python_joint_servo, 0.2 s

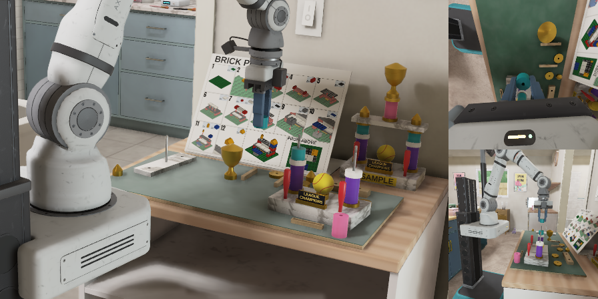R joints 14 19 113 1 48 64, 515 -107 182, 1 1 -100, 98 20 1, 27. Torso joints 485. Base. Camera -814 -917 568, 79 54 -28, 57 -82 5
arm.servo_j([0.237, 0.326, 1.972, 0.015, 0.836, 1.119])
arm.gripper.move(0.027)
torso.move(0.485)
base.move(0.000, 0.000, 0.000)

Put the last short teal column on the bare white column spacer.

arm.servo_j([0.342, 0.342, 1.889, 0.008, 0.903, 1.018])
arm.gripper.move(0.024)
